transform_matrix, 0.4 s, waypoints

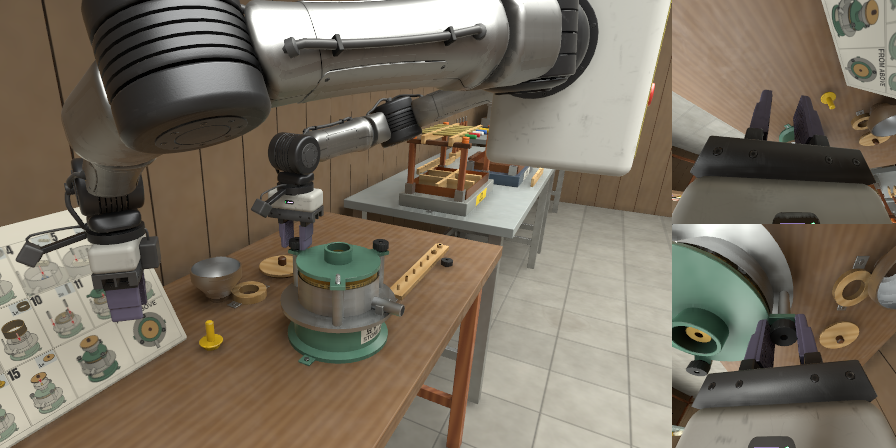R 431 143 179, 0 0 -100, 98 20 0, 29. L 465 484 189, 0 0 -100, 73 -69 0, 30. Base. Camera -71 789 505, 50 -79 -34, -84 -54 1
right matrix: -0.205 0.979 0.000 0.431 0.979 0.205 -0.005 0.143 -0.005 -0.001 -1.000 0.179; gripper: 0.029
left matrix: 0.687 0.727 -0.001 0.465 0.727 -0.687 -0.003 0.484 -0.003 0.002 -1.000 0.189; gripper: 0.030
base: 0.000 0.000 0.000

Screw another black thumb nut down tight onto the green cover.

right matrix: -0.206 0.979 0.008 0.432 0.979 0.206 -0.002 0.144 -0.003 0.008 -1.000 0.179; gripper: 0.040
left matrix: 0.686 0.727 0.000 0.465 0.727 -0.686 -0.003 0.484 -0.003 0.002 -1.000 0.189
